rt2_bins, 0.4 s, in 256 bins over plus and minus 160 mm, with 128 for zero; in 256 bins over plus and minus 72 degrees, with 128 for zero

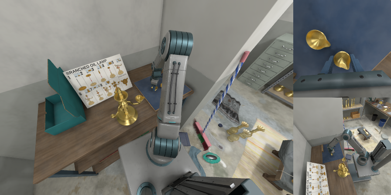R 516 -206 39, 1 0 -100, -70 72 -1, 46. Base. Head -25 52. Camera -8 118 678, 56 -26 -79, -42 -91 0

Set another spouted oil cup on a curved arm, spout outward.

0 128 128 136 128 128 128 171 128 128 128 128 128
